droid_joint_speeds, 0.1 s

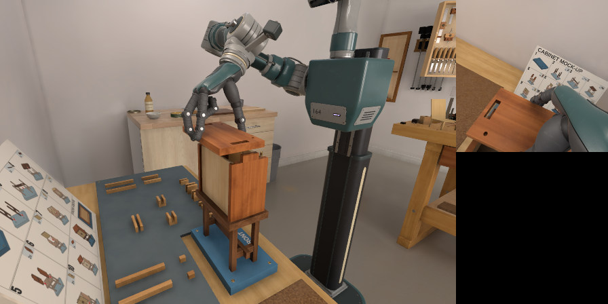R joints 114 19 -102 99 75 -65 91, 563 108 306, 0 25 -97, 100 0 0, 91, tips 15 -6 124, 23 100 126, 6 100 125, -10 42 56, -22 42 51. Torso joints 682. Base. Camera 788 511 418, -49 -81 -32, -86 52 2

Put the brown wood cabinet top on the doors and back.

[0.06, 0.10, -0.04, 0.28, -0.06, 0.09, 0.28, 0.21, 0.000, 0.000, 0.000, 0.000, 0.000, 0.000, 0.000, 0.000, 0.000, 0.000, 0.000, 0.000, 0.000, 0.000, 0.000, -0.022, 0.000, 0.000, 0.00]
